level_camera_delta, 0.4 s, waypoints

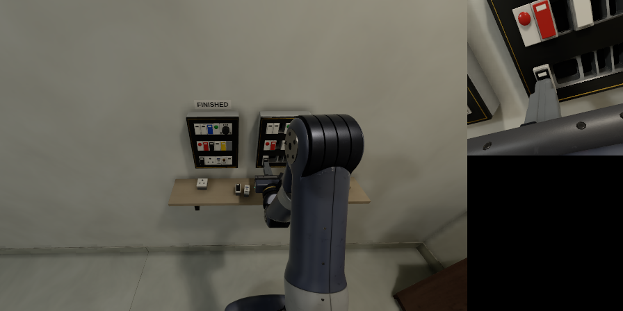R 131 499 538, -2 -3 100, 100 0 2, 0. Base. Camera 1459, 0 64 77, 100 0 0

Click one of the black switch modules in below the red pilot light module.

R500499515500500500500 B500500500
